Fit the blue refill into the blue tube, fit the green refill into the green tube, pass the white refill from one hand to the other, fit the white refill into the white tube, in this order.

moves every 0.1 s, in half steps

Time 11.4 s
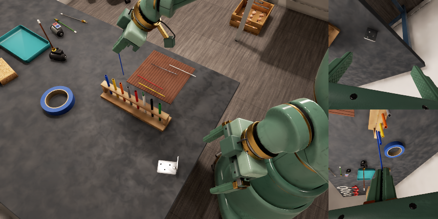C559 R467617369439579507488500401002e561576404 L526630291452588499503501400110e608605251

R500498500e493524507 L500498500e498534518
Re491526507 Le497536523
Re491530505 Le495540525
Re491532505 Le493540527
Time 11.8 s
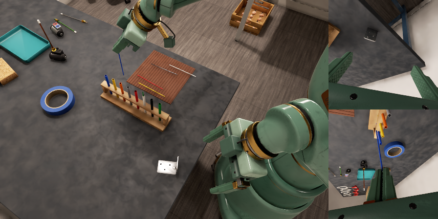C559 R467617369439579507488500401002e560582406 L526630291452588499503501400110e607613255

Re491532505 L500500500e493538527
Re490526503 Le495534527
R502500500e490522503 Le495528525
R502500500e494516503 L502500500e496520519
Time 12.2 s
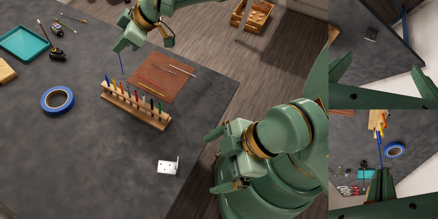C559 R467617369439579507488500401002e558588407 L526630291452588500503501400110e606620261

Re496510500 Le497512510
hold
L500500500
hold
hold
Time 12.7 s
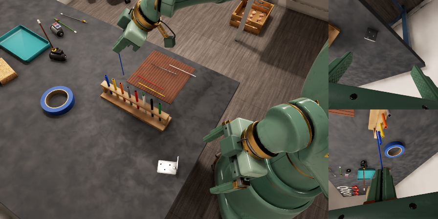C559 R467617369439579507488500401002e558589407 L526630291452588499503501400110e606621262

R482500500
R460500503
R444500505
R440500505
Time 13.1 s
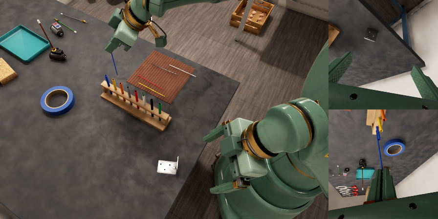C559 R460617370439579507488500401002e554587403 L526630291452588499503501400110e606621262

R446502505
R460504503
R480504501
R494500501
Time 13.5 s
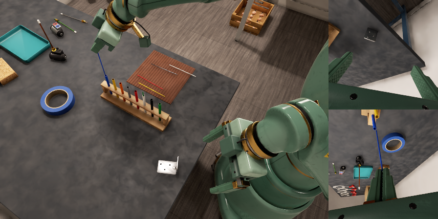C559 R451618371439579507488500401002e549583398 L526630291452588499503501400110e606621262

hold
hold
hold
R500502502
R503504506
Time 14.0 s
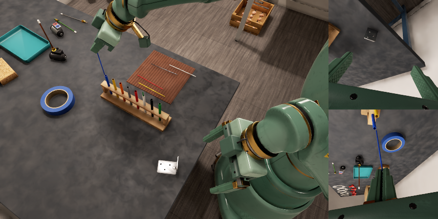C559 R451619371439579507488500401002e549583398 L526630291452588499503501400110e606621262

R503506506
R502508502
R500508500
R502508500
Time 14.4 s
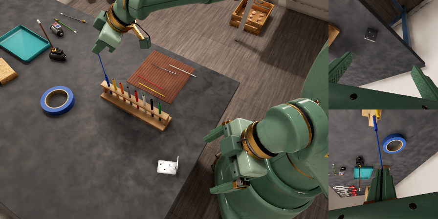C559 R451620371439579507488500401002e550584398 L526630291452588499503501400110e606621262

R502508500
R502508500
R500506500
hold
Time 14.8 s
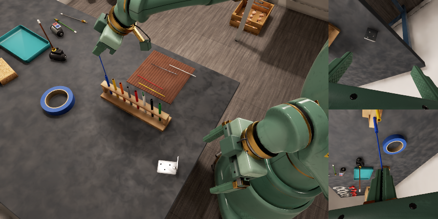C559 R451622371439579507488500401002e550584398 L526630291452588499503501400110e606621262

hold
hold
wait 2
R502516500
R502534500
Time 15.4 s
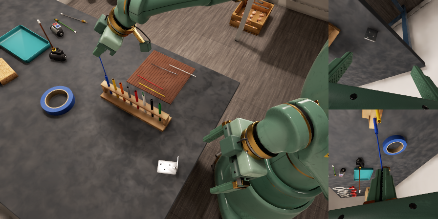C559 R451624371439579507488500401002e550584398 L526630291452588499503501400110e606621262

R504546500
R502552500
R502560500
R502566500
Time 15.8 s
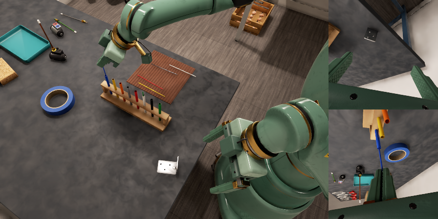C559 R452636371439579507488500401002e551587396 L526630291452588499503501400110e606621262

R502558500
R502544500
R502528500
R502518500
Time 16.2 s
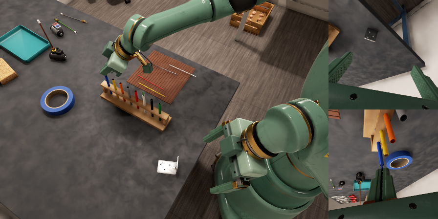C559 R452645371439579507488500401002e552589393 L526630291452588499503501400110e606621262

hold
R500502500
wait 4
R502498500
hold
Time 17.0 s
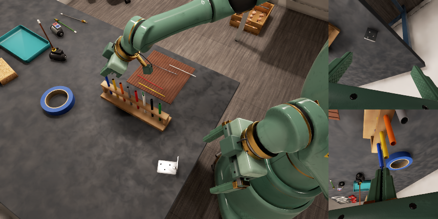C559 R452645371439579507488500401002e552590393 L526630291452588499503501400110e606621262

hold
hold
R500498500500500500511
hold
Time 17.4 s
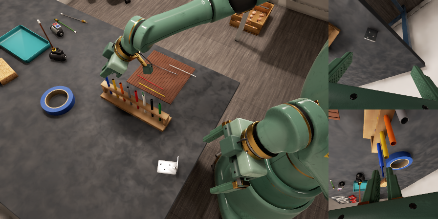C559 R452645371439579507488500401013e552590393 L526630291452588499503501400110e606621262

hold
hold
hold
hold
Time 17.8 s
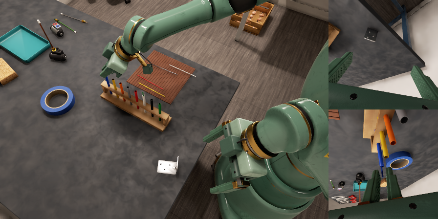C559 R452645371439579507488500401013e552590393 L526630291452588499503501400110e606621262

R502478500
R506458497500500498505e498490518
R530452482499502490500e501494520
R558460466498502480500
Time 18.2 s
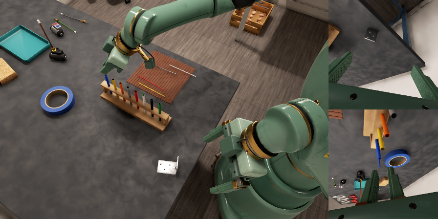C559 R456638369442581507487500401018e552589396 L526630291452588499503501400110e606621262

R584480449496502470500
R599498441496502464500
R603508437495502462500
R597510441496502464500
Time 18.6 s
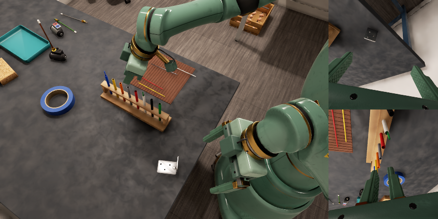C559 R476637357463593505486500401018e555593395 L526630291452588499503501400110e606621262

R579508452497502472500
R554504467498500480500e503506490
R530504482499500488500
hold
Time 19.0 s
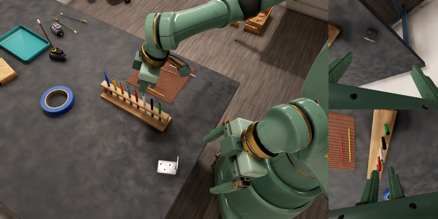C559 R485638351474596503486500401018e557595392 L526630291452588499503501400110e606621262

hold
hold
R500508500
R498520500
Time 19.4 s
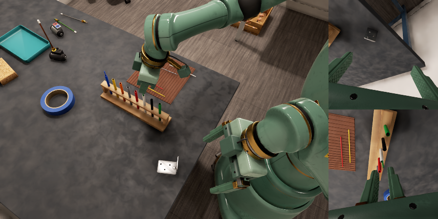C559 R485639351475597503485500401018e557595392 L526630291452588499503501400110e606621262

R498528500
R498528500
R498524498
R498520500
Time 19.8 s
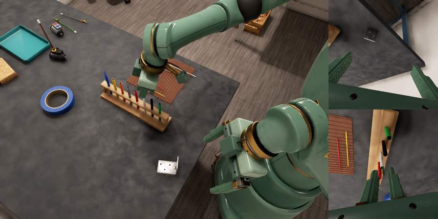C559 R484645351475597504485500401018e557596391 L526630291452588499503501400110e606621262

R500512500
hold
R500500500
R500500500500500500482
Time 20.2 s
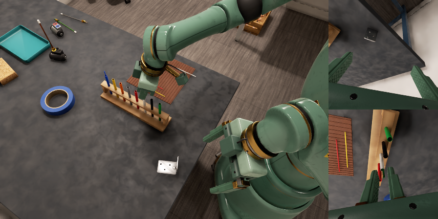C559 R484646351475597503485500401018e557596391 L526630291452588499503501400110e606621262

hold
hold
hold
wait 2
R500480500
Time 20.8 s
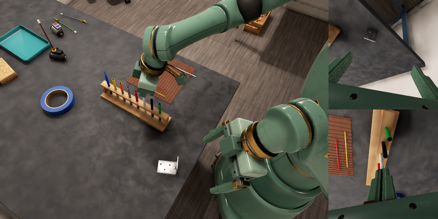C559 R484646351475597503486500401001e557596391 L526630291452588499503501400110e606621262

R500458500
R500434498
R502418500
R502414500
